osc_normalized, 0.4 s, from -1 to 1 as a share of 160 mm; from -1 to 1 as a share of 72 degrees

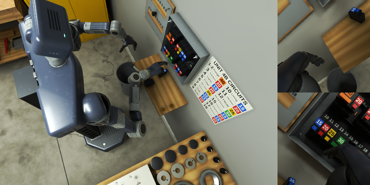R 554 -3 1048, 62 4 -78, 77 11 62, 96, tips 15 -12 123, 24 106 124, 6 106 125, -10 41 66, -22 39 60. L 431 259 1027, -21 0 -98, -98 3 21, 96, tips 15 12 123, 23 -104 125, 6 -106 125, -10 -40 66, -22 -39 59. Base. Camera 141 -443 1989, 20 34 -92, 90 -44 3

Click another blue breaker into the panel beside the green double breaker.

[0.092, 0.156, -0.376, -0.002, 0.200, 0.024, -1.00, 0.000, 0.000, 0.000, 0.000, 0.000, 0.000, 0.000, 0.000, 0.000, 0.000, 0.000, 0.000, 0.000, 0.000, 0.000, 0.000, 0.002, -0.001, 0.000, 0.000, 0.000, -1.00, 0.000, 0.000, 0.000, 0.000, 0.000, 0.000, 0.000, 0.000, 0.000, 0.000, 0.000, 0.000, 0.000, 0.000, 0.000, 0.000, 0.000, 0.000]
